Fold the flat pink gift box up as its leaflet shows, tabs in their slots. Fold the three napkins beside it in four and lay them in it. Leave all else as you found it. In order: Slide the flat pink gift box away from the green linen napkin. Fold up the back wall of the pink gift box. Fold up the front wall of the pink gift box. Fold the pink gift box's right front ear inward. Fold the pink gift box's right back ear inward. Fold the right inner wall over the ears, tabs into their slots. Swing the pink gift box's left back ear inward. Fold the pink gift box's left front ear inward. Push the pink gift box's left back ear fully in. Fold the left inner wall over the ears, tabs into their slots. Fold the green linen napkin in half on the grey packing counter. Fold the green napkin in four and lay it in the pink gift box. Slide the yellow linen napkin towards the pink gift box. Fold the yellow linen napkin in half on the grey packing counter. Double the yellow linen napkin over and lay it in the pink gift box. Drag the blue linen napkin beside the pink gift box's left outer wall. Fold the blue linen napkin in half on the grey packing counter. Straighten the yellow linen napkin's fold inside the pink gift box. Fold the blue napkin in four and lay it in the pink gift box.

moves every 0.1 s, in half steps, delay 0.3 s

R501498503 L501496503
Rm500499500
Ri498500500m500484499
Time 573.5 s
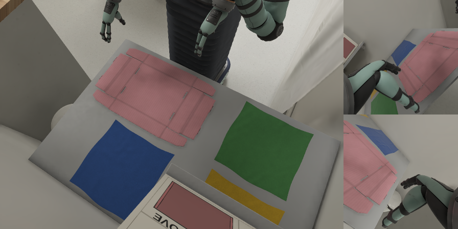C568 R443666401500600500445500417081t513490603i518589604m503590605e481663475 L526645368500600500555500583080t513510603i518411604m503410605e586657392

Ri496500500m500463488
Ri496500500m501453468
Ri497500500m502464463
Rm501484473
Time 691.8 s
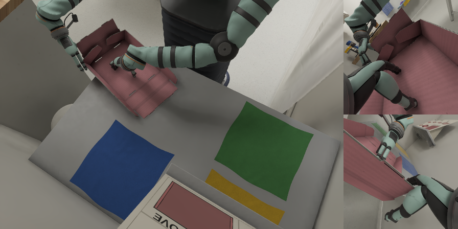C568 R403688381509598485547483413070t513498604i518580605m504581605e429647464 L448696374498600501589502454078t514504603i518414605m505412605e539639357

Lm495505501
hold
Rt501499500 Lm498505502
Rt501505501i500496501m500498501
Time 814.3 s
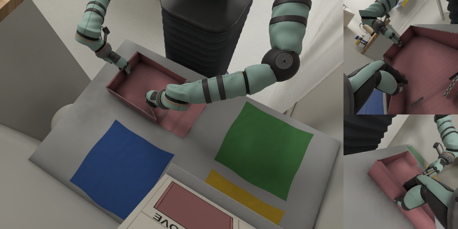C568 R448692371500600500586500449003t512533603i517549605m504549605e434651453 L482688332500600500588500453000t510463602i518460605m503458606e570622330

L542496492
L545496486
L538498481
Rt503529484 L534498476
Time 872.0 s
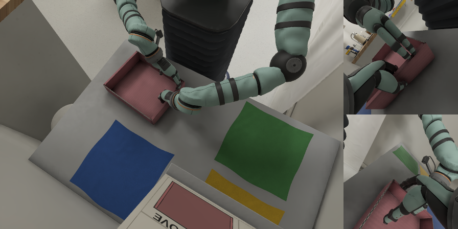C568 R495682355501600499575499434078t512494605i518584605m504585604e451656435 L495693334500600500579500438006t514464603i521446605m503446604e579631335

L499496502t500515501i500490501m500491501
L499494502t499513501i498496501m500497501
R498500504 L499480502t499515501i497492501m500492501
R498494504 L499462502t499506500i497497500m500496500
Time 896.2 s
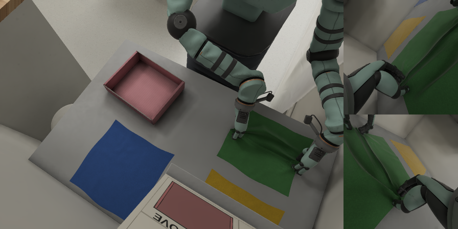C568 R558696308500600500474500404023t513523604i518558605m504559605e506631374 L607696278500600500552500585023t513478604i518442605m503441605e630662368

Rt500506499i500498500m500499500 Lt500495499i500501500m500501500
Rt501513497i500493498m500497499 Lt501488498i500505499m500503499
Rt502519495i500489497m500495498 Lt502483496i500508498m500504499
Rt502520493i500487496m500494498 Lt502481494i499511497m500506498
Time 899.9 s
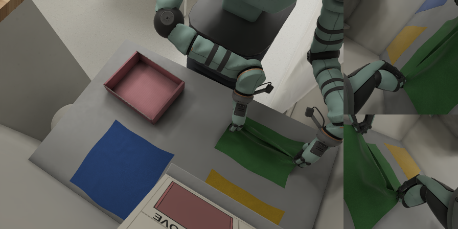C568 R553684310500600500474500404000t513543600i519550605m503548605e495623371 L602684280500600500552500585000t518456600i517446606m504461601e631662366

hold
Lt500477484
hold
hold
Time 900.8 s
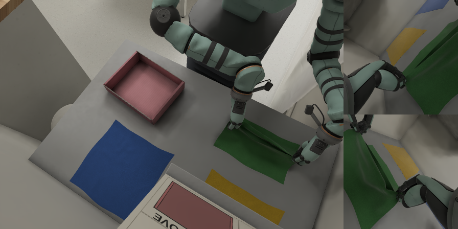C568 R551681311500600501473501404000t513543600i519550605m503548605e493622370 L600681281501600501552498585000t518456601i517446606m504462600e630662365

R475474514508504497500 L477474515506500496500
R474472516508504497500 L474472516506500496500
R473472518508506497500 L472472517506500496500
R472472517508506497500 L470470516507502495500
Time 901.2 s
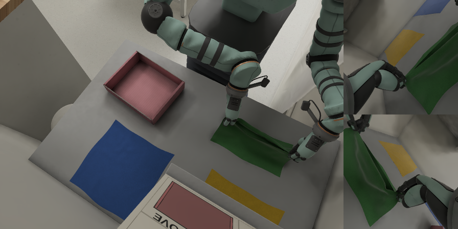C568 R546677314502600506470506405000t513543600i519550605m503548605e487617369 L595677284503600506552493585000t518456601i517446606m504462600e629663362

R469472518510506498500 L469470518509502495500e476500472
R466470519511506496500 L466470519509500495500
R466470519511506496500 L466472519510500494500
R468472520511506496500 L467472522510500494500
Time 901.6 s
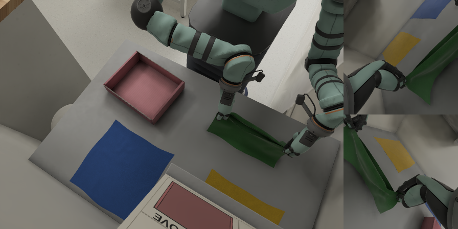C568 R539671317505599512466513407000t513543600i519550605m503548605e480614370 L589671287507599511552487584000t518456601i517446606m504462600e625663357

R467474522511504496500 L467472522509500495500
R467474522511504496500 L468474520509500495500e491490464
R467476522509506495500 L468476520509500495500e516482454
R469480523508506497500 L469478523509500495500e534472445
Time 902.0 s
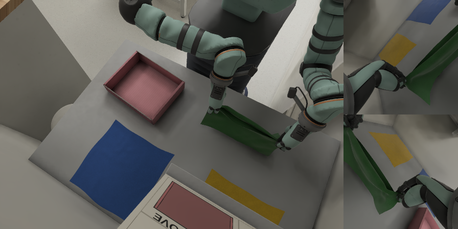C568 R532665322509598520463521410000t513543600i519550605m503548605e472610372 L581665292511598518551479583000t518456601i517446606m504462600e620662351

R471480523510506498500 L469480523509500495500e543464439
R472482522511504496500 L471482523509500495500e544456437
R473484523509504495500 L475482523509500495500e539452439
R474486521506504496500 L476484522508500497500e530450443
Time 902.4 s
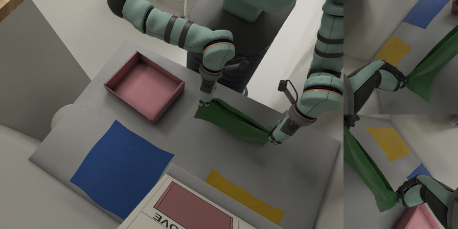C568 R525661326512596526459528413000t513543600i519550605m503548605e466606375 L574661296515596524550471582000t518455600i517446606m504462600e626657340

R477486520506504496500 L476486522508500497500e523452449
R480488519508504497500 L479488521507500499500e512460457
R482490518505502498500 L485490517505498498500e506470465
R490494511503502499500 L493492510e501482480
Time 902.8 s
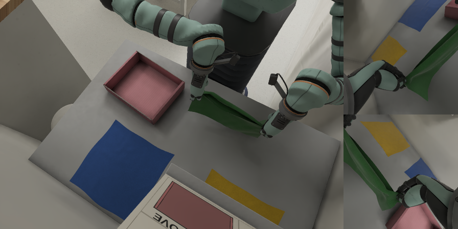C568 R520658331516594531458535416000t513543600i519550605m503548605e460604379 L569658301519594529549465580000t518455600i517446606m504462600e633646327

L497494505502500501500
R501496503 L498496504
hold
hold
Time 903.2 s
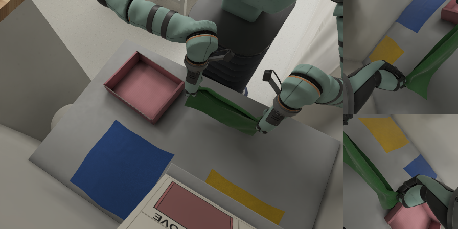C568 R518657333518593533457537418000t513543600i519550605m503548605e458603380 L567657303520593532548463579000t518455600i517446606m504462600e634641322

hold
hold
hold
hold
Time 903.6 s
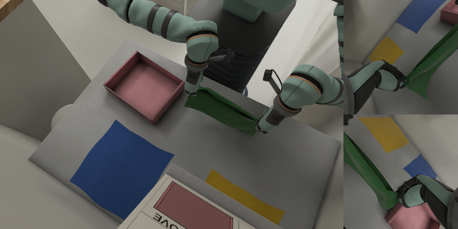C568 R518657333517593533457537418000t513543600i519550605m503548605e458603380 L567657303520593532549463579000t518455600i517446606m504462600e634641322

hold
hold
hold
R503502508 L503502508
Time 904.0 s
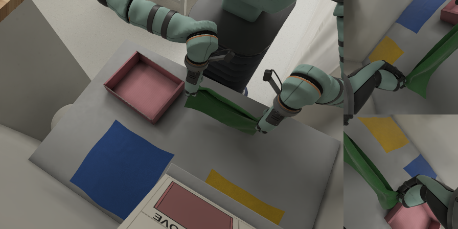C568 R518657333517593533457537418000t513543600i519550605m503548605e458603380 L567657303520593532549463579000t518455600i517446606m504462600e634641322

R506508514501500498500 L508508515501500498500e513496504
R509512518503500499500 L509510518e518492504
R509514518503500499500 L509512518503500499500e514498507
R509516518 L510514516
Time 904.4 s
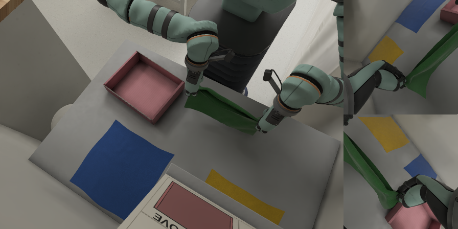C568 R518658334518593533457538418000t513543600i519550605m503548605e458604380 L568658304520593532548462579000t518455600i517446606m504462600e636641323

R508518515503500499500 L508516515503500499500
R507518512503500499500i498476488 L506518514504500497500
R505520512503500499500 L507522512
R505526512504500497500 L506526510503500499500
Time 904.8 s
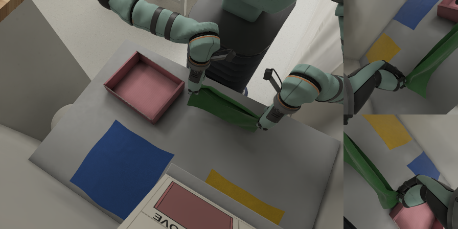C568 R521662337518592535457540419000t513543600i519551605m503548605e459606380 L570662307521592534548460578000t518455600i517446606m504462600e638642326

R505530512 L504530511504500497500i499529486e492526530
R505530509503500499500 L503530508
R502528505504500497500 L502526505503500499500
R494522495 L495522496
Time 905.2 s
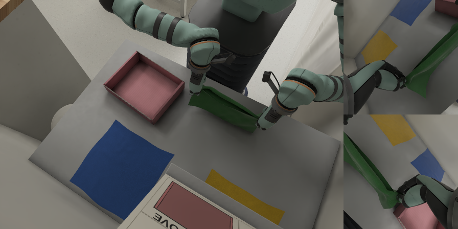C568 R522669339520591537458542420000t512543600i518551605m503548605e460611381 L571669309522590536547457577000t518455600i517446606m504462600e638647332

R487518485 L487518485
R481512475 L481512475
R477506471 L478506472498500499500e468508489
R477502469 L477502469e467506486
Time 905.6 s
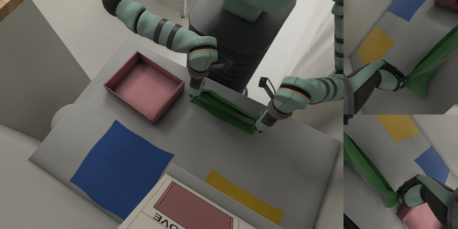C568 R521674338521590539458544420000t512543600i518551605m503548605e461615382 L570674308523590538547456576000t518455600i517446606m504462600e636650335

R477500471 L477500469e470500483
R478500472 L478498472e471498481
R480502472 L478498472e472500484
R480506472497500501500 L480504472e472502489
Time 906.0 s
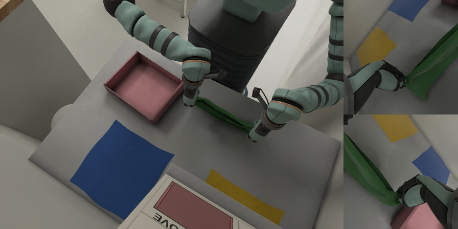C568 R516676330521590539459544420000t512543600i518551605m503548605e461615382 L565676300523590538547456577000t518455600i517446606m504462600e629651332

R480510472 L480510472497500501500
R479514474497500501500 L479514474
R481516475497500501500 L483516476497500501500
R483516476496500503500 L484516479
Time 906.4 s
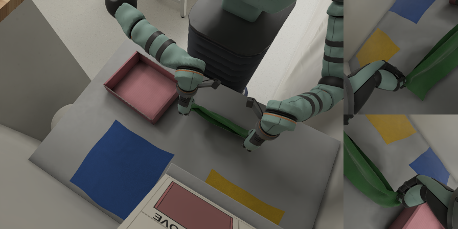C568 R512678323520590539459544420000t512543600i518551605m503548605e463616381 L561678293523590537547456577000t518455600i517446606m504462600e624651329

R484516479 L484516479496500503500
R485518481497500501500 L486518480
R486520482 L486520482
R487522485497500501500 L486520484497500501500
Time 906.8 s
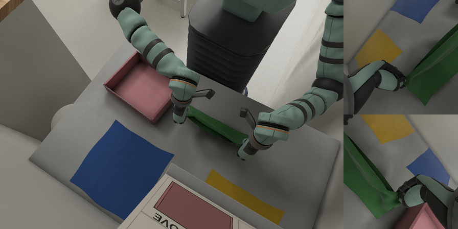C568 R508682318519591538458542420000t512543600i518551605m503548605e466618380 L557682288522591536547458577000t518455600i517446606m504462600e619651328

R487520485 L487518485
R487518485495500502500 L489518486496500503500
R489518486 L489518486494500504500
R490518488496500503500 L490516488
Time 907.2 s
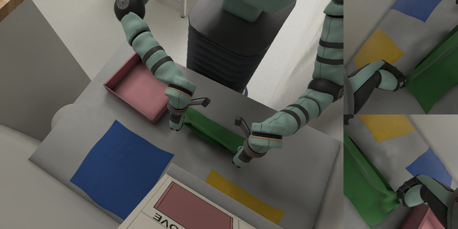C568 R505687313519591537458541419000t512543600i518551605m503548605e469621379 L554688283522591535548459578000t518455600i517446606m504462600e616651327

R490514488495500502500 L490514488496500503500
R490512488 L488510488
R488510488 L488508488
R490506488 L490506488
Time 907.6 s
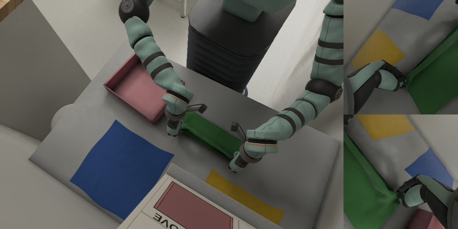C568 R502692309518593534458538418000t512543600i518551605m503548605e471622379 L552692280520592533548462579000t518455600i517446606m504462600e614651326

R492504489 L492504489
R495502496 L495502496
R497498501499502502500 L498498499
hold
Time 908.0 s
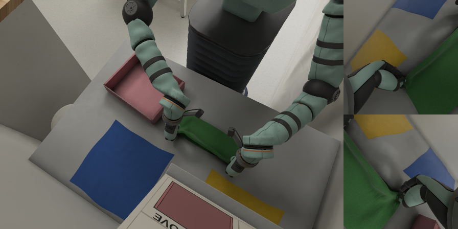C568 R500694306518593533458538418000t512543600i518551605m503548605e474623377 L549694276520593532549462579000t518455600i517446606m504462600e612650325

R499496502500500500500
hold
hold
Ri499477488 Lt500478485i499528487
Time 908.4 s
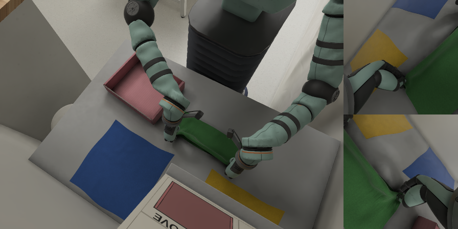C568 R500694306517593533457537418000t512543600i518551605m503548605e475623377 L549694276519593532549462579000t518455600i517446606m504462600e611650325

Rt503509495i499487494m501498498 Lt498491494i500518493m499492503
Rt501482504i500508500m501515501 Lt496519504i500496499m499476505
Rt501462505i500523500m501524501 Lt495537505i500480500m499466505
Rt501458504i500526500m501522501 Lt495543503i499476499
Rt500472501m500515500 Lt498530500i500478499m500481500
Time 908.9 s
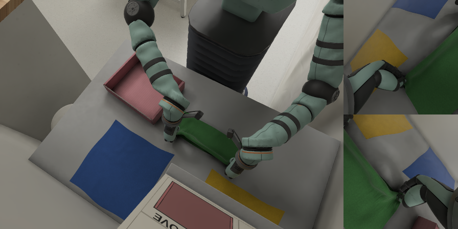C568 R500694306517593533457537418000t512542600i518552605m503551605e475623377 L549694276519593532549462579000t518457600i518447606m504454603e611650325

Rt500489499i500517499m500514499 Lt499513499i500482498m500485499
Ri500515499m500512499 Li500485498m500487499
Ri500515499m500511500 L498506499501500498500i500487498m500489499
Ri500515499m500509500 Lt500499500i500488499m500491500
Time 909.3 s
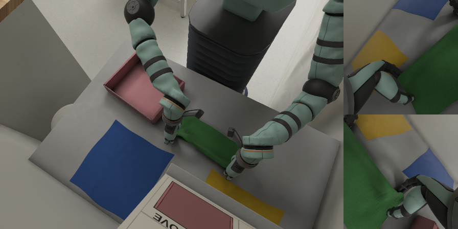C568 R500693306517593532457537417055t513503605i518569605m504571605e475623377 L549693277519593531549463579056t513497604i518429605m503428605e611650325

Ri500515498 Li500489499
Lm500494501
Ri500514498m500506501
R496508498m500505501 L499508497i501492499m501496501
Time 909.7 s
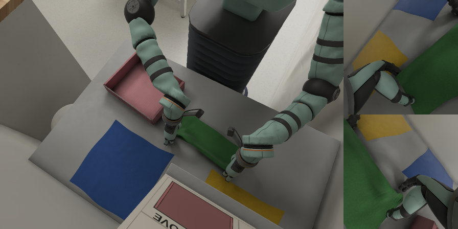C568 R500693306517593532457536417060t513503604i517573605m504577604e475623377 L549693277519593531549464579062t513497604i517424605m503422604e611650325

R496506498i500513498 Lm501496502
Rm500504501 L499506497m500497502
R496506498m500503501 L499504497i501493500
R495504497 L499504497i500496500
R495502497i501509498m499502501 L497502496i500497500m500496501
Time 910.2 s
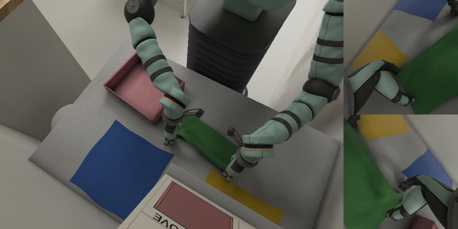C568 R500693306517593532457536417062t513503604i517577605m504578605e474622377 L549693276519593531549464580062t513497604i518422605m504423605e611650324

R494498495i501507499 L495498496i500498499m500497500
R494494495i501505499m499501501 L496494494
R495490493i500502500 L495490493i500501500m500498500
R493482492i500499500m500499500 L494484495i500505501
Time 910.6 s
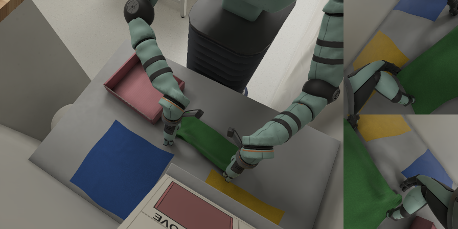C568 R500692305517593532457536417064t513503604i518582604m503578606e475622377 L549692275519593531549463579063t513497604i518420605m504423606e610650324

R494474495497494501500i499493501m501497499 L495480496497500501500m500502500
R495470496492488503500i499492501 L496482498i500504500m500503499
R495470496491486505500i500493501 L496482498496500503500m500503499
R496472498491484505500m500499500 L496482498496500503500
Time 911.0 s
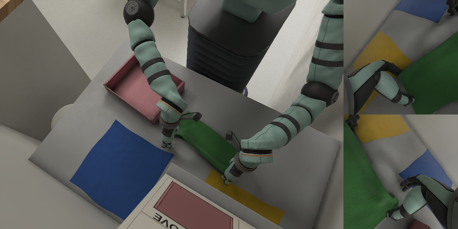C568 R498690303517593533458537417066t513503604i518584604m503578606e474620376 L547690273520593532548463579063t513497604i518421605m504421606e609649322

R500474500490480502500 L499482497495500502500
R503476504491478500500 L499482497494500504500
R504478506491476500500 L499480497494500504500
R508478506491474500500 L501478498494500504500
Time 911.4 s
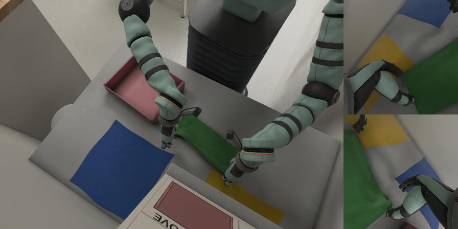C568 R497684301511595528467530411061t513503604i518576605m504576605e470618377 L547687272518594529549466580060t513497604i518424605m504424605e610648322

R510480507491474500500 L505478498493500505500
R513482506490474502500 L508478497491500505500
R516482508488472501500 L512478495491500505500
R518484509489470499500 L514478494493500505500
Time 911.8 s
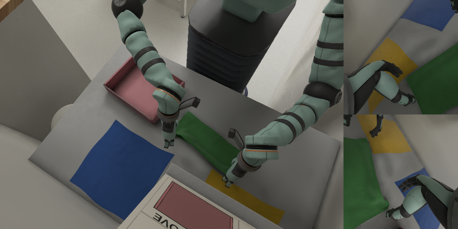C568 R498680302505597523485524404060t513503604i518576605m503576605e466618380 L547683271515596524550471582060t513497604i518424605m504424605e612648322

R516486508489470499500 L515478492493500505500
R518488509488470501500t500499500i500501500m500501500 L516478490491500505500
R519492507491470500500 L518480491491500505500
R521494508494468499500t500498500i500502500m500502500 L519484494491500505500
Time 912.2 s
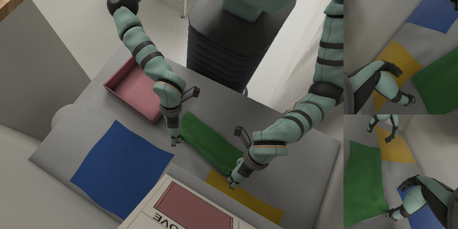C568 R502677303500599515506515401060t513503604i518576605m503576605e462618383 L550679269511598518551478583060t513497604i518424605m504424605e616648322

R522494506495468497500t500498500i500502500m500502500 L518486491491500505500
R524494505495468496500t500498500m500502500 L518486491493500505500
R526494506497468496500t500497500i500502500m500502500 L517490493494500504500
R526494506496470498500t500498500m500502500 L517490493495500502500
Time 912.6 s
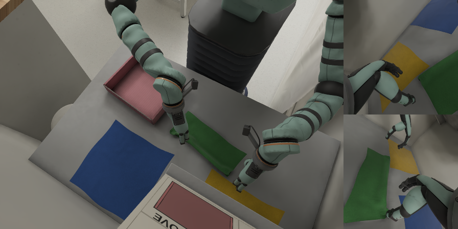C568 R506676304497600509530509405063t513502604i518577605m503577605e461618384 L553676266508599512552486584060t513497604i518424605m504424605e621647323

R527496504496470498500t500497500i500503500m500503500 L518488491496500503500
R527496504497470496500 L518490491496500505500
R529494505497472496500t500497500i500503500m500503500 L518492491494500504500
R529496505496474498500 L518492491495500502500
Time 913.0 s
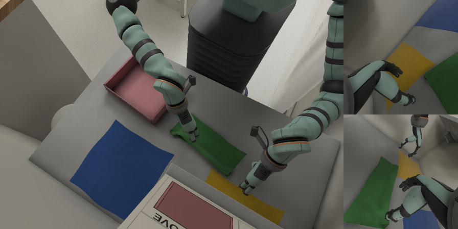C568 R512675304497600505552506415068t513499604i518579605m503579605e463619383 L557674263505600507552491585060t513497604i518424605m504424605e625647324

R527496504496476498500t500498500i500502500m500502500 L517492493495500502500
R527496504496476498500t500498500i499502500m500502500 L516494495
R526496506496478498500m500502500 L514494494496500503500
R524498505499480497500t500498500i500502500m500502500 L514494494496500503500
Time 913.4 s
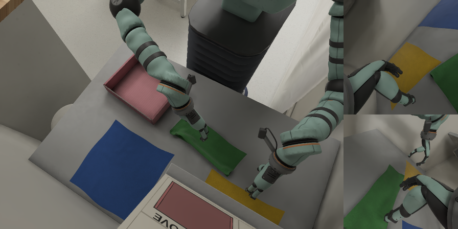C568 R518675304498600503569503428074t513496604i518583605m503583605e466620381 L561673261502600504552496585060t513497604i518424605m504424605e628646325

R522498504499482497500 L513496495496500503500
R519496503496484498500 L512496495497500501500
R512496503
hold
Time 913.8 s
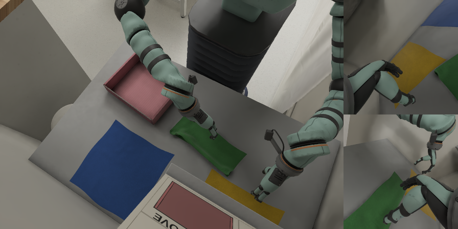C568 R524675305500600501580501440079t512493604i518585605m503585605e469621379 L565672259500600501552499585060t513497604i518424605m504424605e631646326

R498498504500500500500
hold
Rt500502501i500499501 Li500501500m500501500
R497496505500506500500t500501500 L498498508
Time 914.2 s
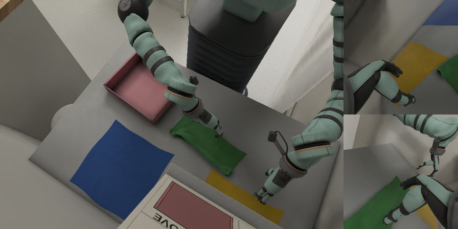C568 R526675305500600500583500445080t512493604i518586605m503585605e470621379 L566672258500600500552500585060t513497604i518424605m504424605e631646326

R495498506500514500500t500502500i500497500m500498500 L496500513i500502500
R492500507500518500500t500507502i500496501e486494506 L492500516498502499500t500499500i500501500m500501500
R491500509500520500500t500501500i500502499 L491500518t500498500i500501500m500502500
R490500511500522500500t500502500i500502499m500498500 L492502521500502500500t500495500i500504500
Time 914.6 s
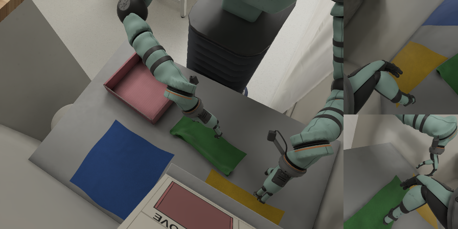C568 R526675305500600500580500440078t512494604i518583606m503585605e469621380 L565673259500600500552500585059t513497604i518425605m504425605e631646326

R493500510500522500500t500501499i500503498m500497499 L492502521t500498500i500502500m500502500
R491502509500524500500i500502499m500497500 L492502521500502500500t500496500i500504500m500502500
R490502511500526500500t500502499i500503498m500496500 L490504520500504500500t500499500i500501500m500502500e495510511
R490502511500526500500i500503498 L489506522t500496500i500503500
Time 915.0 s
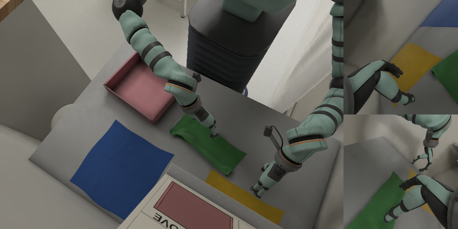C568 R524676306500600500570500428070t513498605i518580607m503582605e466621382 L563674263500600500554500584054t513494604i518428605m504426605e631647328

R488504510500528500500t500503500i500508498m500497500 L489506522500502500500t500499500i500501500m500502500
R488504512500530500500t500510501i500501500m500497500 L491506522500502500500t500496500i500503500
R489504513500530500500t500502500i500505498 L490508524500502500500t500499500i500501500m500502500
R490506511500530500500t500502500i500497499m500497500 L490508524500504500500t500497500i500502500m500501500
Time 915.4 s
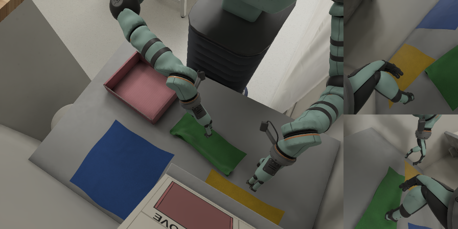C568 R521677308500600500553500415067t513500604i517580607m503578605e463622385 L561675267500600500555500583049t513491604i518431605m504428605e631649330

R488506510500532500500t500501500i500494499m500496500 L490508524t500493499i500505500m500503500
R488506510499532502500t500502500i500493499 L490510524500502500500t500499500i500501500m499500500
R489508513499532502500t500503500i500492499m500496500 L489510523500504500500t500494500i500505500m500503500
R489508513500532500500t500503500i500497500 L489510522t500502500i500499500m500503500
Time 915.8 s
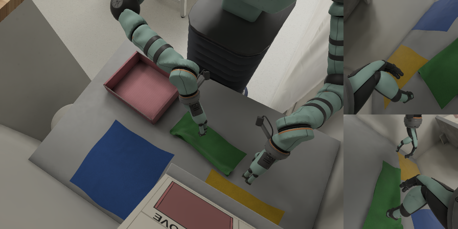C568 R519679310501600500531500405060t513504605i517579606m503574605e463626388 L559678272500600500557500582043t513488604i518433605m504430605e631651333

R490508511500532500500t500503500i500496500m500496500 L491510522500502500500t500501500i500501500m500502500
R490508511500532500500t500503500i500496500 L491510522500502500500t500502500i500499500m500502500
R490508511500532500500t500504500 L491512522500504500500t500499500i500501500m500502500
R489508513499532502500t501517498i500489499m500494499 L491512522t500496500i500502500m500501500
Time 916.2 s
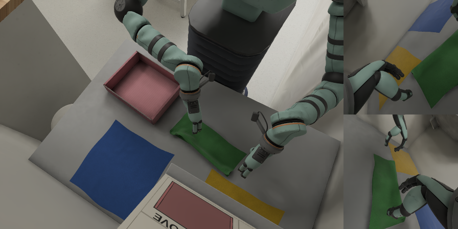C568 R517681312500600500507500400051t513507605i517572606m504570605e465632391 L557681276500600500559500581039t513486604i518435605m504433605e630653336

R489506513499530502500t500502500i500496500m500497500 L490512524500502500500t500498500m500502500
R490506511500530500500t500505500i500495500m500496500 L491514522500502500500t500496500i500503500
R490510511500530500500t499497500i500501500m500499500 L492514521500502500500t500490498i500506499m500504499
R491510509500526500500m500499500 L495514515500502500500t500499500i500501500m500501500
